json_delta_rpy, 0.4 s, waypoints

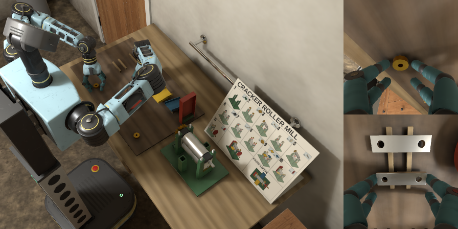R 511 10 847, 0 1 -100, -99 17 0, 77, tips 19 -45 131, 19 48 131, -19 54 131, -19 -54 131. L 311 151 850, -21 -27 -94, 79 -61 0, 36, tips 18 26 131, 19 -26 131, -19 -26 131, -19 26 131. Base. Camera -172 -849 2119, 40 40 -82, 70 -71 -1

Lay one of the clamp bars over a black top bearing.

{"right": {"position": {"x": 0.0, "y": 0.0, "z": 34.0}, "rotation": {"roll": -0.3, "pitch": 0.3, "yaw": -0.5}, "grip": 0.57, "thumb": {"thumb_x": 0.0, "thumb_y": 1.0, "thumb_z": 0.0}, "index": {"index_x": 0.0, "index_y": -4.0, "index_z": 0.0}, "middle": {"middle_x": 0.0, "middle_y": -0.3, "middle_z": -0.1}, "ring": {"ring_x": 0.0, "ring_y": -0.4, "ring_z": -0.1}}, "left": {"position": {"x": 0.4, "y": -0.7, "z": 0.4}, "rotation": {"roll": 0.0, "pitch": 0.1, "yaw": 0.0}, "grip": 0.21, "thumb": {"thumb_x": 0.9, "thumb_y": -4.7, "thumb_z": -0.8}, "index": {"index_x": 0.0, "index_y": 3.8, "index_z": 0.3}, "middle": {"middle_x": 0.0, "middle_y": 4.9, "middle_z": -0.9}, "ring": {"ring_x": 0.0, "ring_y": -4.1, "ring_z": -0.9}}, "base": {"forward": 0.0, "left": 0.2, "turn_left": 0.0}}
